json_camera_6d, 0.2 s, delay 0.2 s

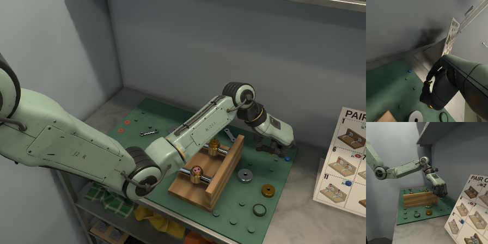R 284 98 986, 4 75 67, 98 9 -16, 7, tips 23 37 129, 24 72 131, 8 53 76, -13 51 68. Base. Camera 841, -3 -75 -66
{"arm": {"position": [0.284, 0.098, 0.986], "rotation": [0.179, -0.660, 0.729, 0.983, 0.089, -0.161], "gripper": 0.007, "thumb": [0.023, 0.037, 0.129], "index": [0.024, 0.072, 0.131], "middle": [0.008, 0.053, 0.076], "ring": [-0.013, 0.051, 0.068]}, "base": [0.000, 0.000, 0.000]}

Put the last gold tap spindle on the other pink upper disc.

{"arm": {"position": [0.193, 0.095, 0.955], "rotation": [0.210, -0.652, 0.729, 0.977, 0.121, -0.174], "gripper": 0.000, "thumb": [0.023, 0.043, 0.126], "index": [0.025, 0.067, 0.129], "middle": [0.008, 0.053, 0.076], "ring": [-0.013, 0.051, 0.068]}, "base": [0.000, 0.000, 0.000]}
